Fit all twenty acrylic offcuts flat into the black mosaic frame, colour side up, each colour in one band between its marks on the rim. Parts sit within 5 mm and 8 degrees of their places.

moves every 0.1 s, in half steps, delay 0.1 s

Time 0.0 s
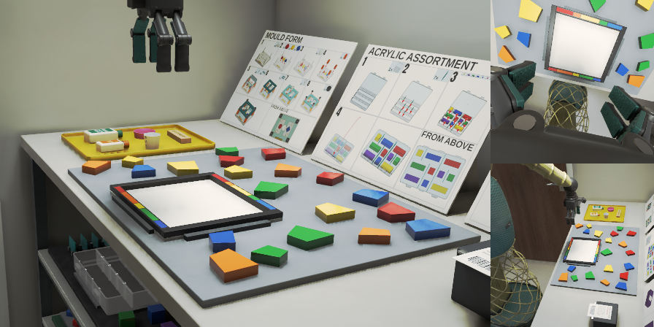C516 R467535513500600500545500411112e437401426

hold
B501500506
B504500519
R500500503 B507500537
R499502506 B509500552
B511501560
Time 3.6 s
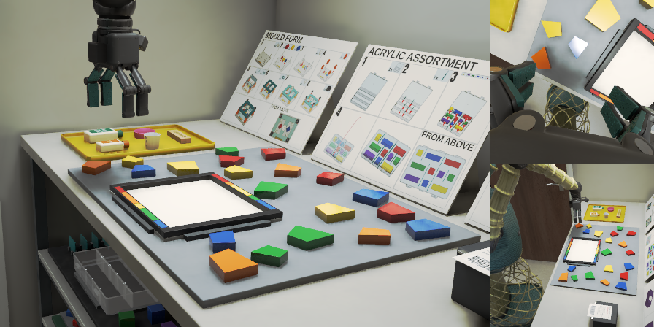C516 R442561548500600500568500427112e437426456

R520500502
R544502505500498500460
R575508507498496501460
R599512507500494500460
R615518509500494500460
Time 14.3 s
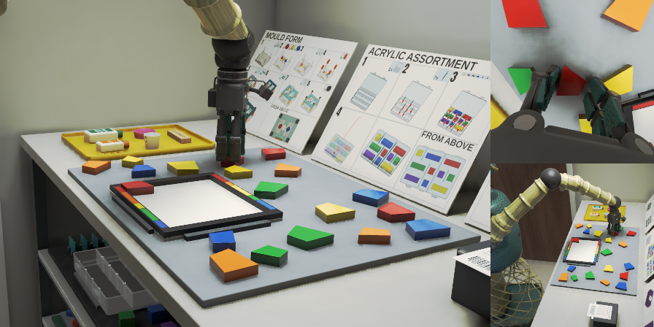C516 R496588581501600500487500401053e453464490

R498502501500500500479
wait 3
R500500500
hold
hold
R500482500
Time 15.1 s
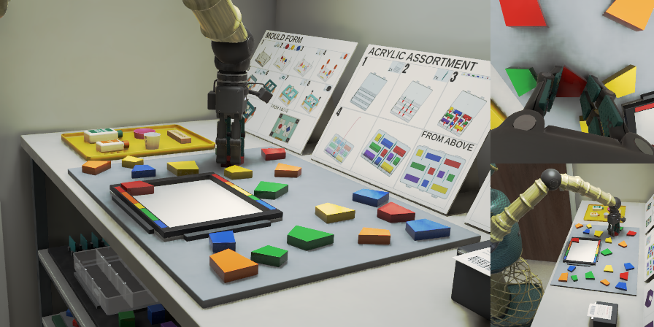C516 R496588581500600500487500401042e453464490

R498462496
R489452481500494500500
R477454462500486500500
R463460440500478500500e490436448
R450466419498470501500e491426434
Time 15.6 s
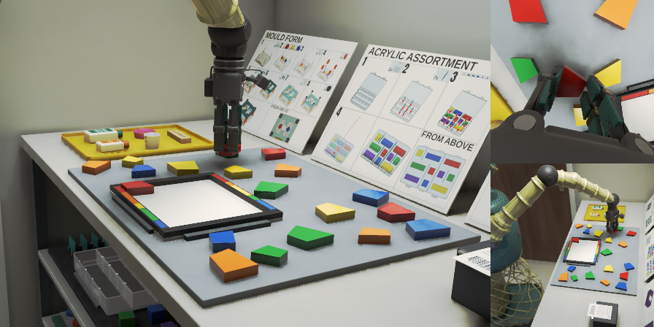C516 R494580577501600501492501400042e451457485

R440476402498464501500e490426428
R435486395498460501500e493430424
R433496392498458501500
R436500393496458502500
R440504402496462502500
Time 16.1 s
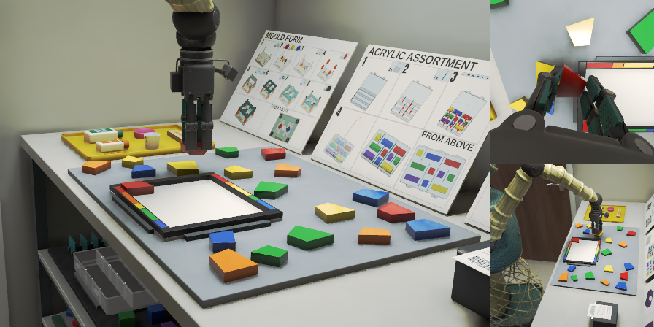C516 R478575552502600501525501403042e448437466

R448510416499468503500
R460520439499478503500
R476522460498486501500
R488516481498492501500
R495504493
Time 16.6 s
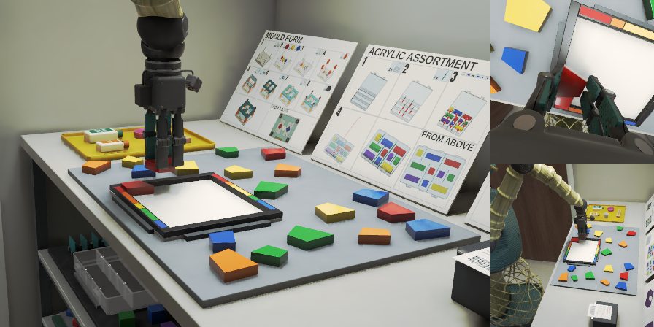C516 R466578532501600500549500413042e447430455

hold
hold
R503514501
R503526501500502500500e513516514
R503532501
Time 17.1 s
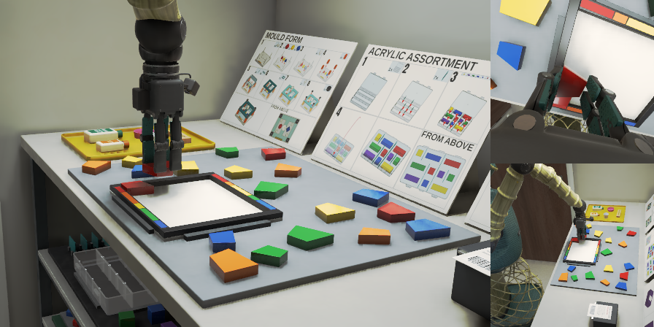C516 R466580531500600500550500414042e448430456

R500528500
R492522501
R487516501
R492508501
R498502501500500500510
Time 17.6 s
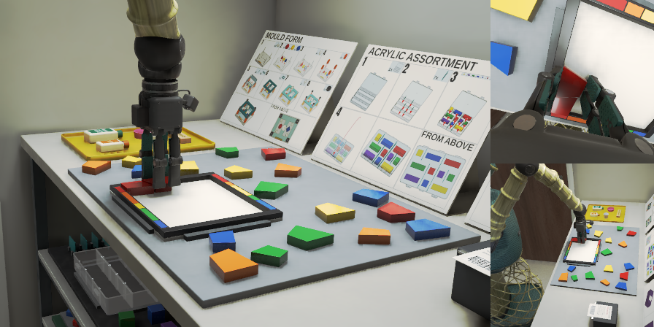C516 R465587531500600500550500413042e449434460

R498500501500500500509
hold
hold
R500498500
R500486500
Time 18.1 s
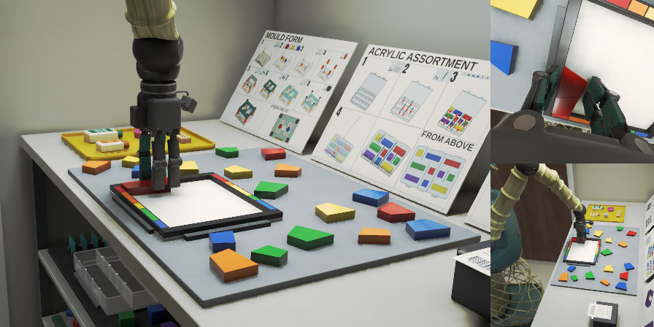C516 R464587531500600500550500413051e449434460

R504472498500498500500
R519462494500492500500
R542460491500482500509
R571468487500470500500
R595480483500458500500
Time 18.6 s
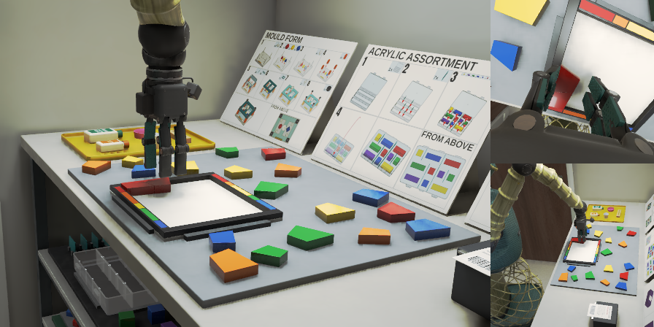C516 R469580530501600500555500417051e451431454

R612490477500450500500
R624496474500446500500e609540435
R628500473499444498500e608548433
R626502474499444498500
R627500476499444498500
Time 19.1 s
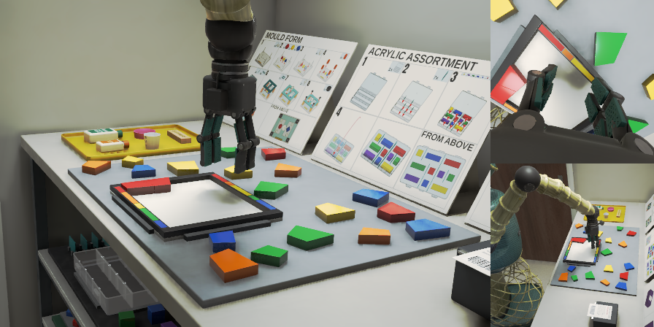C516 R499577524500600500587500451060e478439437

R627500476499442498500
R629500475499442498500
R627500476502444499500
R625500476502444499500e565566450
R625500476499444498500e559568459
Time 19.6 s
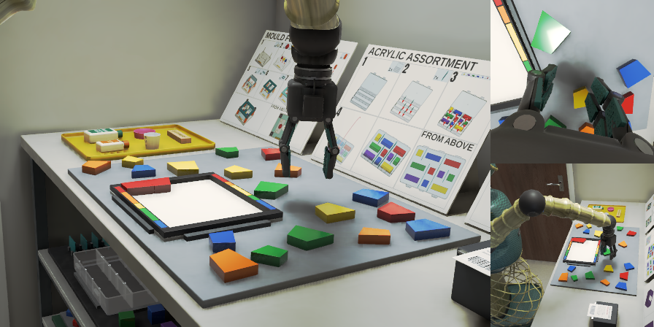C516 R534577517499600500600501503060e500456421

R615504479498450496500e545560472
R597508482501458497500
R569514488501468497500
R544518492501480497500
R519514498499490498500
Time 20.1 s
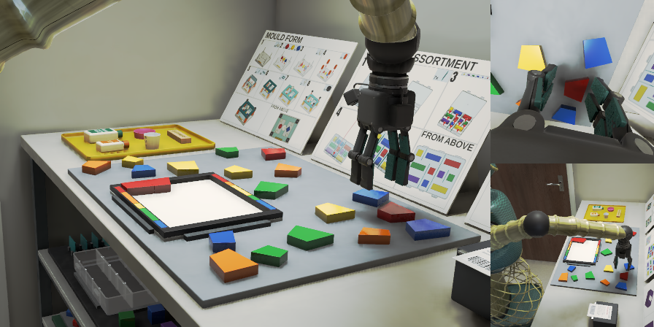C516 R561579511500600500591500542060e513472413

hold
hold
hold
hold
hold
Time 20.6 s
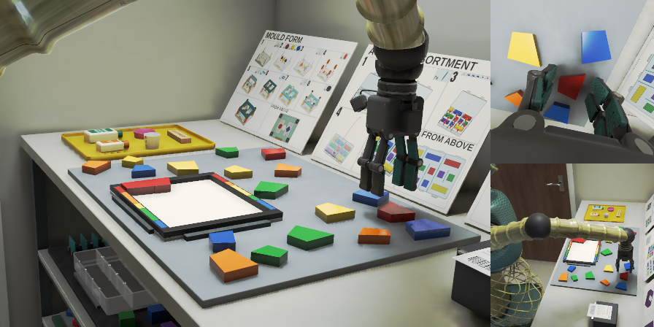C516 R565581510500600500587500549060e514474414

hold
R499498503
R499498503
hold
hold
R502506490
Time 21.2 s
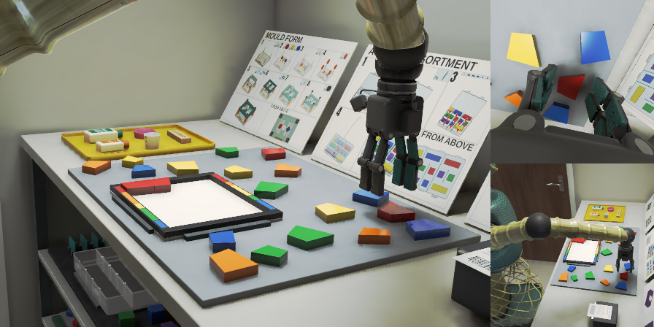C516 R565581510500600500588500548060e513473414

R506516480500502500500
R508524479
R505528487
R502528495
R500522500
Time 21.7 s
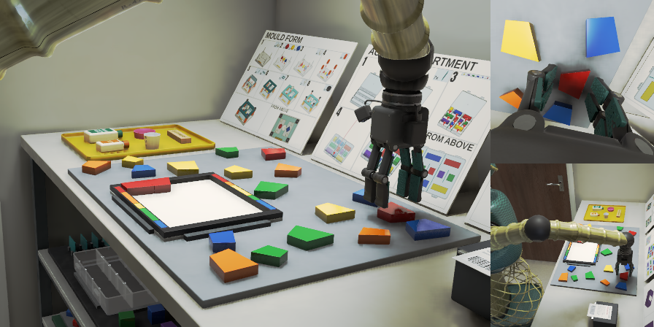C516 R567586506500600500588500548060e515475412

R498512501
R498504501500500500478
hold
R497498499
hold
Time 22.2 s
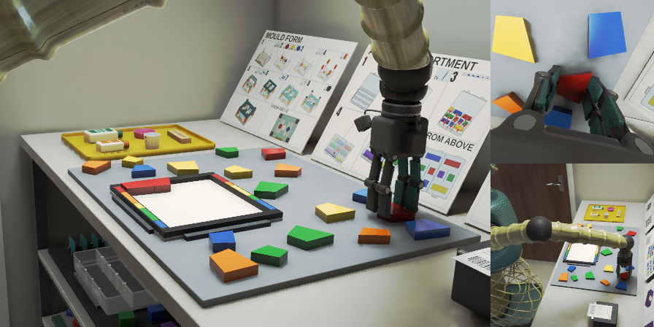C516 R567589506500600500588500548047e515477413

hold
hold
R501480502
R497460503500502500500e495488489
R481452506502510499500
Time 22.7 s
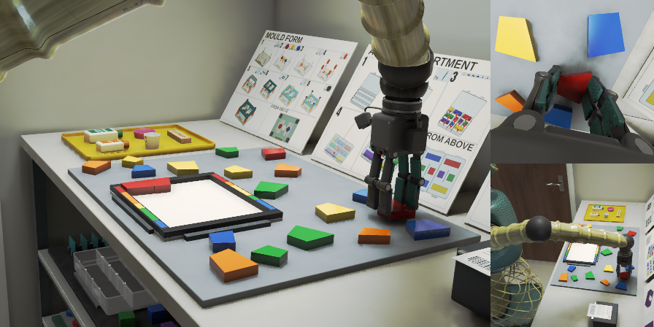C516 R567586506500600500588500547047e515476412

R461456510503520501500
R435458522501532502500
R412464529501544502500
R394476533502552504500
R386488534504558505500e455444528
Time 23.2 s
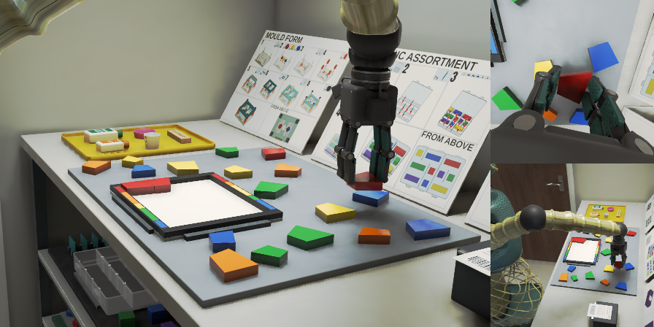C516 R551576512500600502598499520047e508465412

R385496537504560505500e452446536
R383498538502560506500e446446545
R382500536503562507500
R383500536503560507500
R385498537503560507500
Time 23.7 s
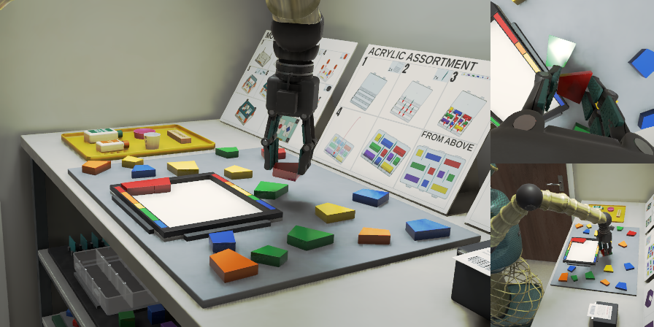C516 R520575521498600506593504464047e493449423

R385498537503560507500
R383498538501560508500e421456558
R385500537501560508500e418462557
R396506532501554508500e424470555
R412512527501546506500e434480548
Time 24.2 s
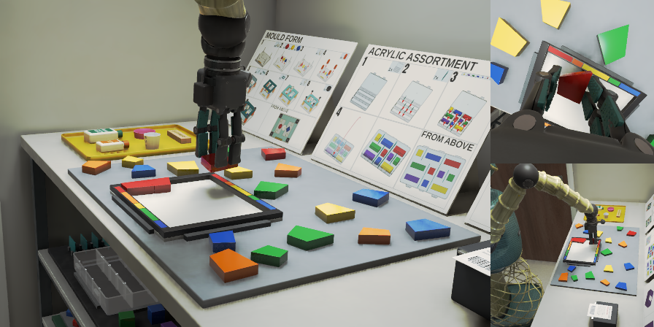C516 R488575531497600509559509419047e471436440

R436518519502532506500e454492540
R458520514502522504500e473498529
R481512506e491502515
R494504501501502502500e498502505
R500500500e502500499
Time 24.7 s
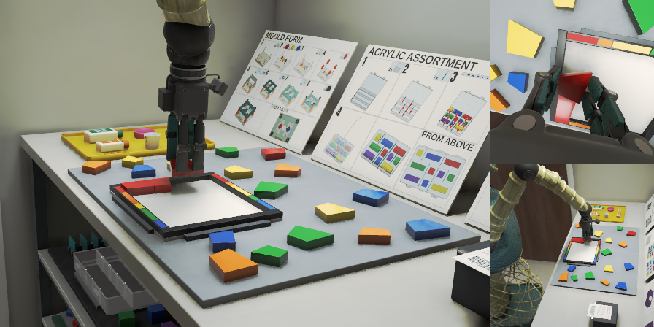C516 R476579535496599511539511408047e459433450

Re502500499
hold
hold
R500508500500498500500
R503520501501496502500
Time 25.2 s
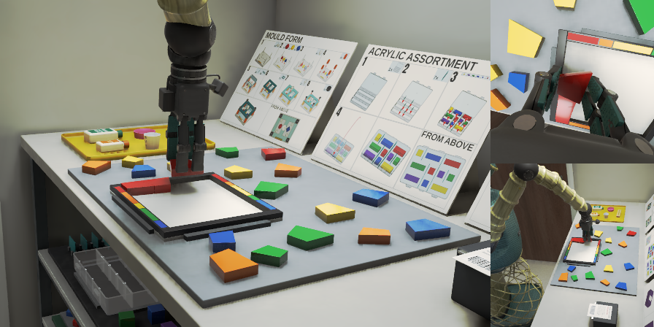C516 R476579535496599511539512409047e460433450

R503532501
R500536500
R494524501
R491508504
hold
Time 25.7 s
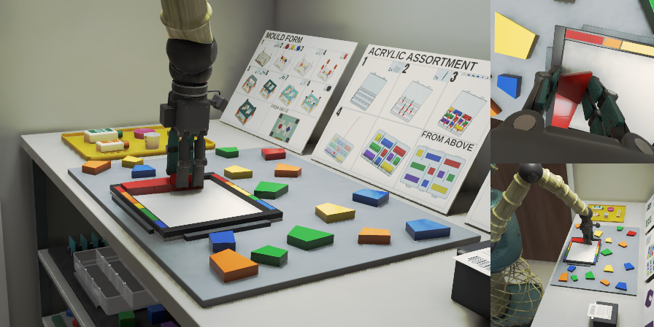C516 R476587536495599511540513409047e462437454

R498500501500500500510
R498500501500498500509
hold
hold
hold
R498500505
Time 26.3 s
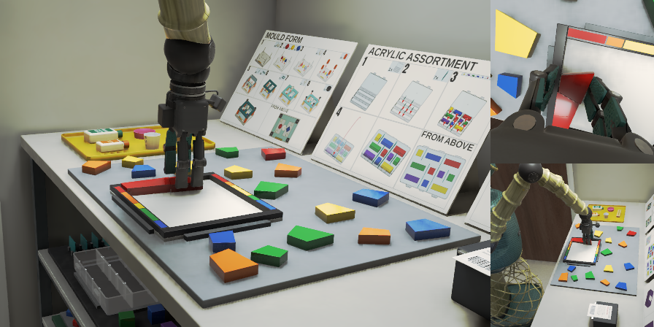C516 R475587536495599511541512410056e462437454

R495500509
R494500507
R499496503
R499486498
R502474499
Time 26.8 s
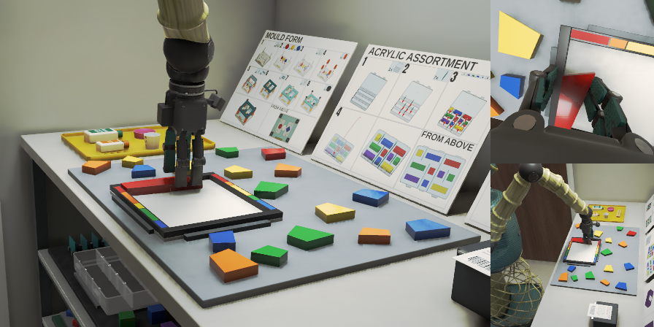C516 R475586537495599511541512409056e461437455

R512462512500492500500
R522458532501484497508
R537470556500472496500e530522504
R549484577498460494500e545544524
R559496592497454493500e550562539
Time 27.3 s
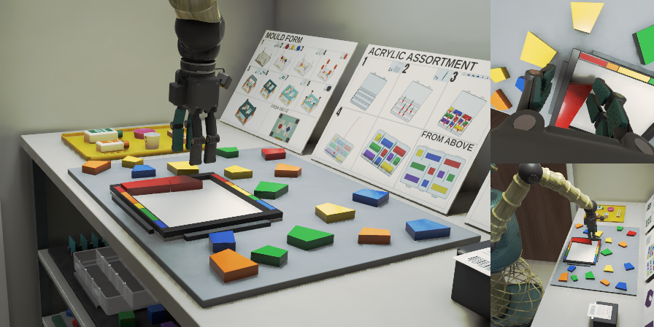C516 R481577546495599510555511417064e464437453

R564500598499450492500
R565500600499448492500
R566498602497448493500
R566500602498448494500
R566502602499448494500
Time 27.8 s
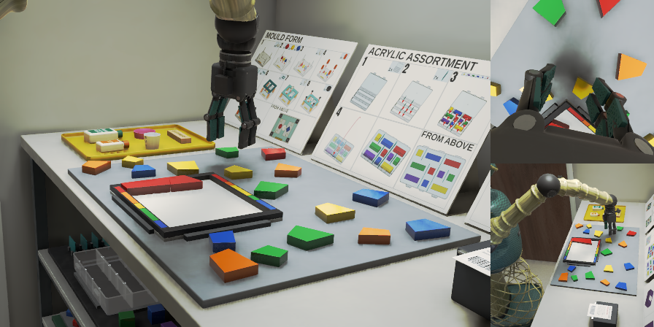C516 R498577572497600504588505452064e477457466

R568502601499448494500
R565502600498450494500e510612574
R558506593498454494500e500614576
R552512580498460494500
R536518558500470496500
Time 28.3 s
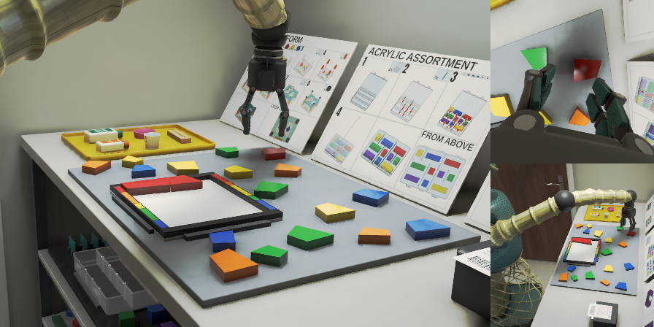C516 R516577598499600500600501496064e481486485

R521522539500480496500
R510514518
hold
R500498500502500499500
hold
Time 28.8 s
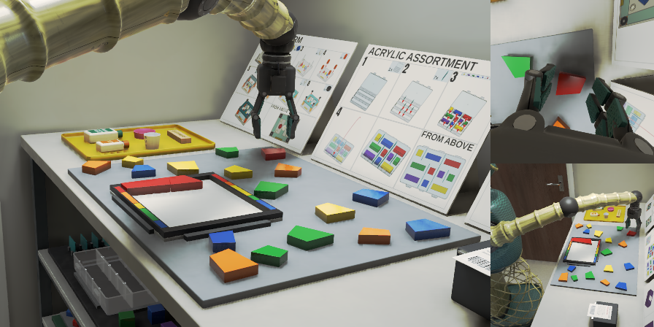C516 R520581605501600500600499508064e478501494

R501504502
R501522502500504500500
R500538500500508500500
R499540498
R500526500
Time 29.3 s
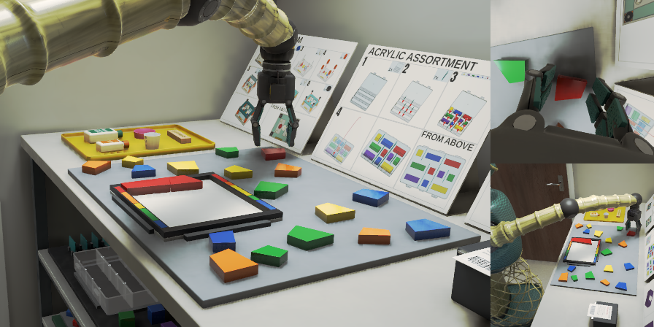C516 R520586605501600500600500505064e478504495

R498510501
R497502499500500500479
hold
hold
R498500501
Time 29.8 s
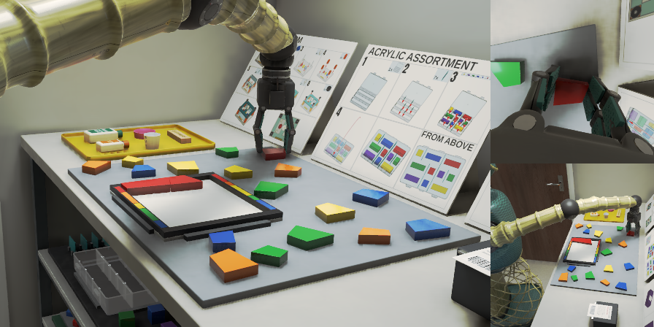C516 R520589605500600500600500505052e478505495

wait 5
R499500498
hold
hold
hold
R500480500
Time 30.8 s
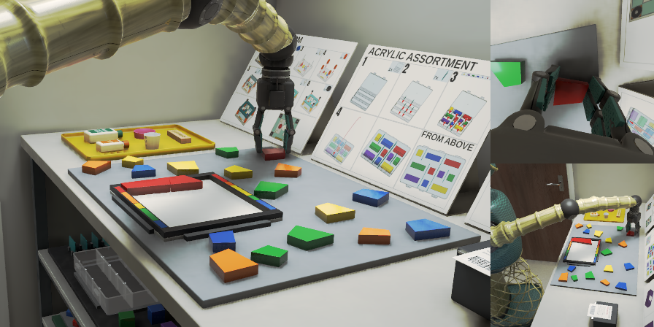C516 R520589605501600500600499505052e478505495

R498462496500502500500
R493452483500510500500
R480454465500520500500
R469458439500534500500e516400441
R458464418500546500500
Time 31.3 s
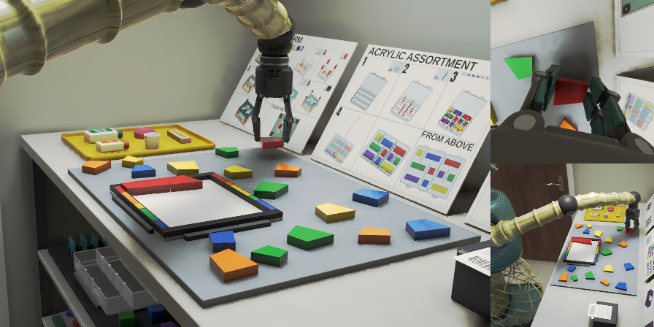C516 R518580601501600500600499497052e479494491

R449476402501554502500
R445486393499558503500
R443496389497560503500
R443498388499562503500e469404439
R441498388498562501500e460410443
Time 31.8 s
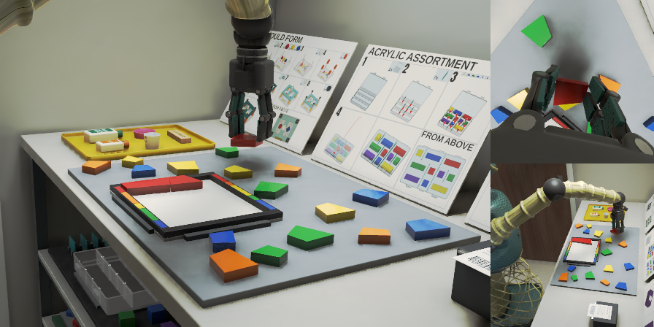C516 R505575575501600501586499449052e477463471

R443498389498562501500
R451506401497556503500
R457512416497548503500
R468520437498536501500
R478522459498522501500
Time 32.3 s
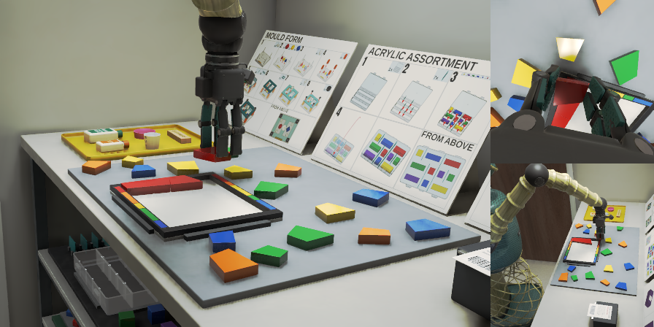C516 R491576548501600501548500412052e465442459

R489514481498512501500
hold
hold
hold
R501512502
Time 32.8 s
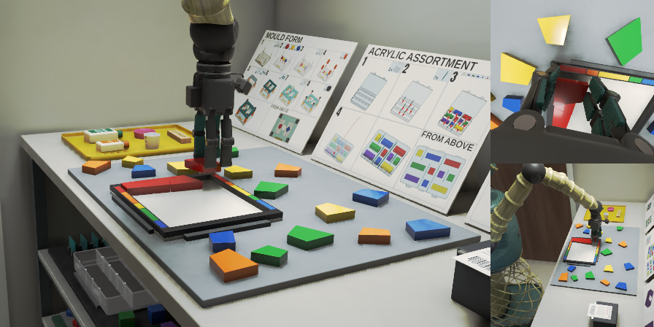C516 R488579542500600500538500408052e461440459

R502524504
R502530504502498499500
R501528502
R498522501
R496516502
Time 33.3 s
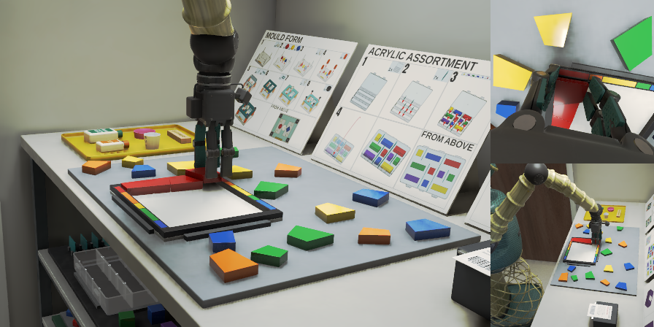C516 R489585543501600500539500408052e463442461

hold
R498502501500502500510
R498502501500502500509
R498500501500500500500
R500500500
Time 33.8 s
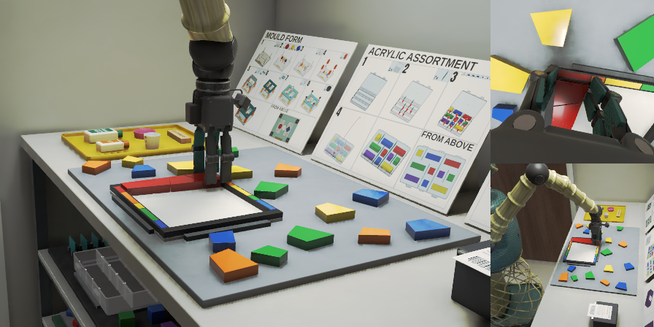C516 R488587543501600500538500408060e462443463

R500496500e507500495
R500486500
R504474498
R511464486500496500500
R525460472500490500496
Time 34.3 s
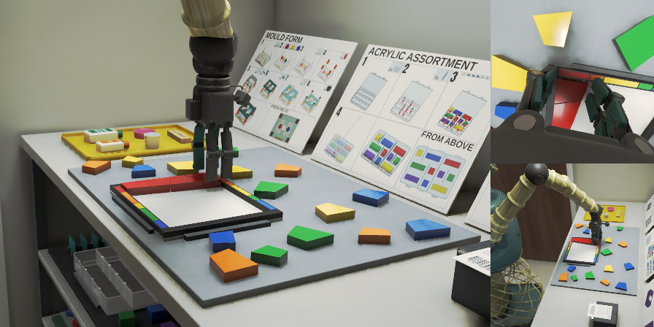C516 R489585543501600500539500408061e463442461

R547466451500484500500
R561480434500480500500
R571490423500476500500e558498423
R578496418498472501500e564506418
R583500414498472501500e562510416
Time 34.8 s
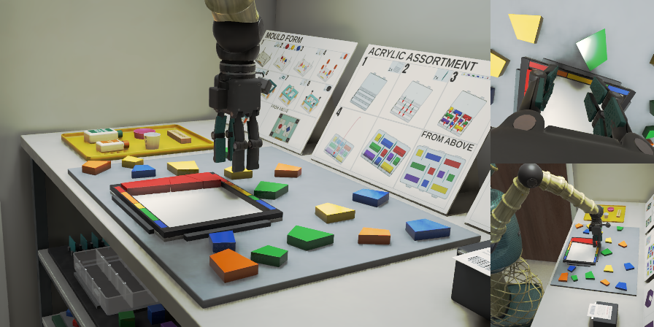C516 R502577529501600501553500415057e472438445

R583500414500472500500e557512414
R581500415499472498500e552514414
R580500413499472498500
R581500415497472499500
R581498415497472499500
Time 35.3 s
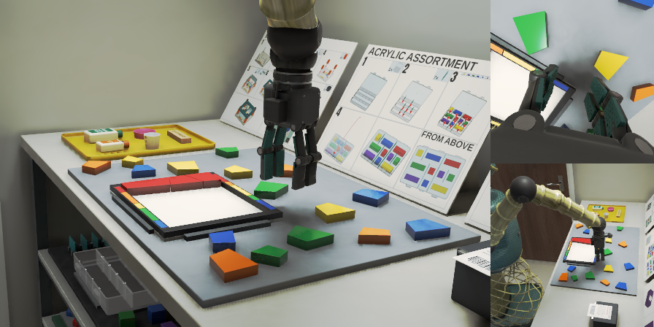C516 R524578505500600501574500432057e488442420

R582498417500472500500e542526412
R582500417500474500500e540532411
R573502422497476499500e533530425
R562506436497478499500
R544512455499484498500
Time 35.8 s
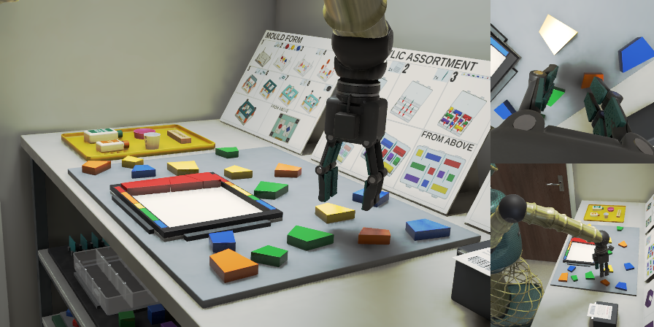C516 R546578482500600500588500453057e499450397

R528520470499490498500
R513512486
hold
hold
hold
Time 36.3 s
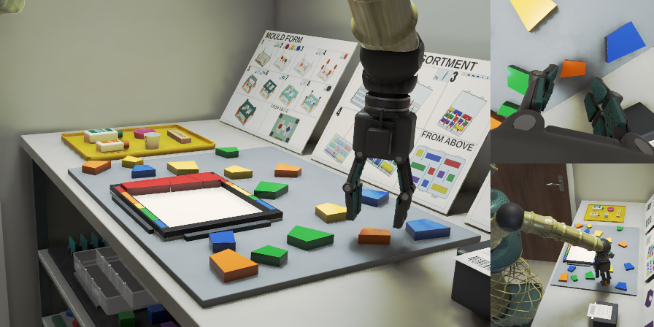C516 R553581474500600500592500461057e502454391

hold
hold
R501500502
hold
hold
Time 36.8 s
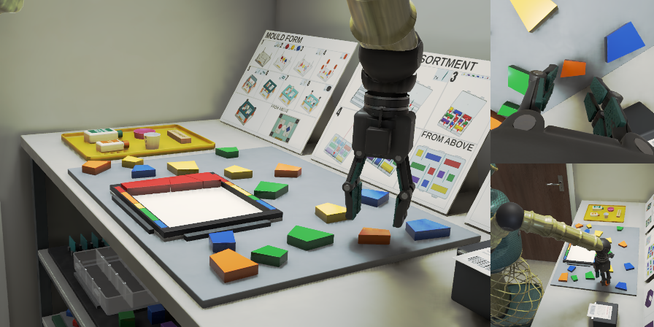C516 R553581474500600500592500461057e502453391

hold
R498520501
R497540503500498500500
R499540503
R500526500
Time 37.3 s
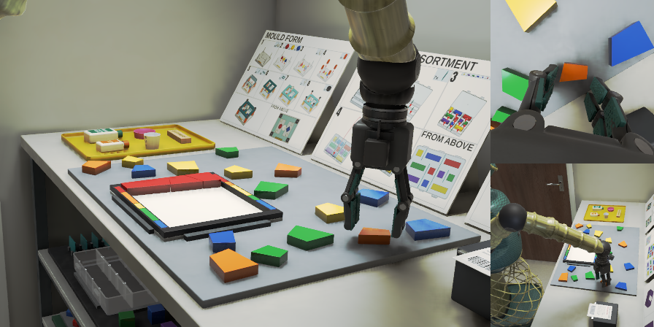C516 R553587475500600500592500462057e503455393

R497510499
R497502499500500500478
R498500501
hold
hold
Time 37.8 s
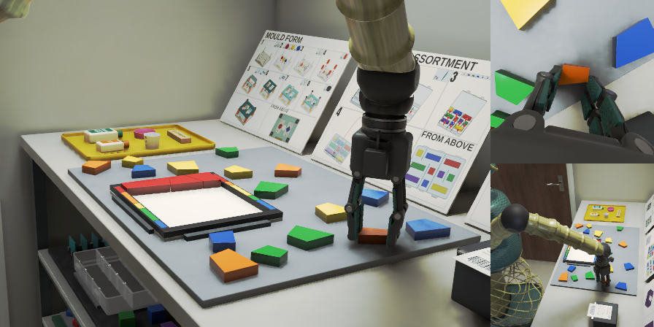C516 R553589475500600500592500462044e504456394

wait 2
R498482501e498498486
R497462503
R486452513501496502500
R470452526501492502500
R449460544498486501500
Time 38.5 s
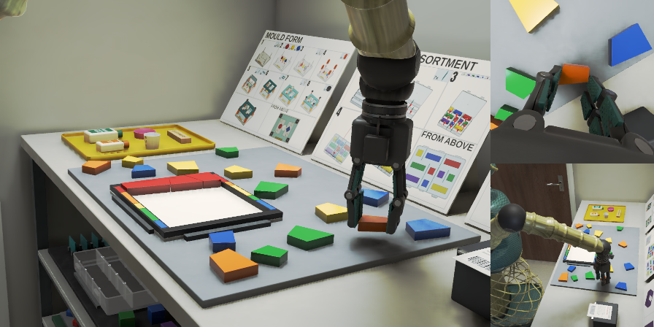C516 R552583476499600500593501463044e503454392

R431466558499480503500
R416478569499476503500e486486534
R412490573500474504500
R411498576500474504500
R410498578502474504500
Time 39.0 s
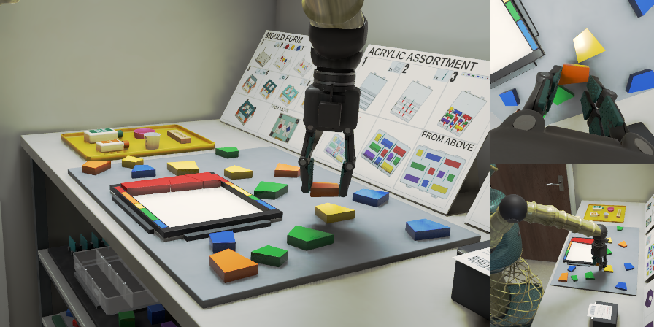C516 R533575492498600499598502481044e498449400

R407500577502474504500e494500553
R408500575502474506500e497506554
R411500576502474506500e492504558
R411500576502474504500e491506560
R417504571502476504500
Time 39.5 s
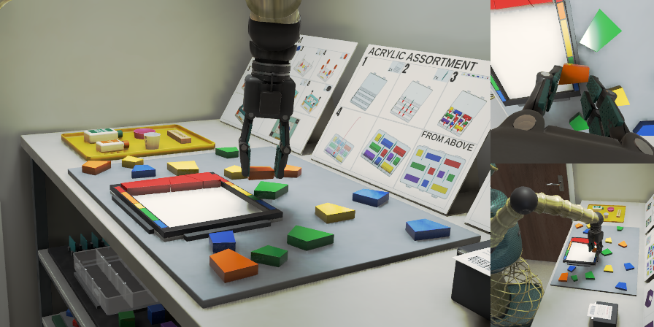C516 R509575512495600498600505506044e495448417

R430510559502480504500
R449518544502486504500
R468520527502492504500
R484514513501496502500
hold
